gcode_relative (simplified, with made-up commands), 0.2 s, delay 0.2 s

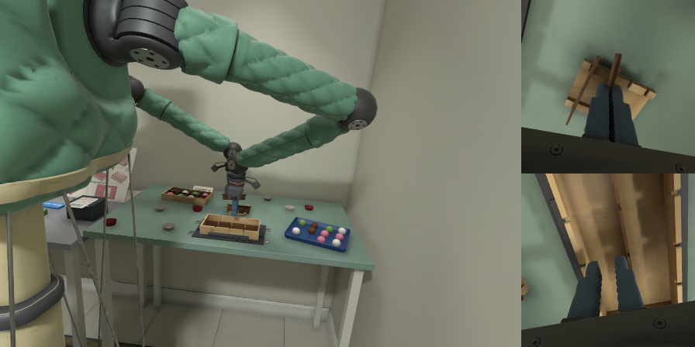R 569 -313 78, 0 0 -100, -99 -11 0, 16. L 743 -244 89, 2 -2 -100, 94 34 1, 2. Base. Camera -492 -586 541, 95 16 -26, 19 -98 9

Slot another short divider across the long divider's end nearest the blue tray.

T1 G91 G1 X40.0 Y-24.7 Z-0.8
T2 G91 G1 X-24.6 Y10.8 Z0.4 A-0.3 B-0.7 C8.2 S0.0
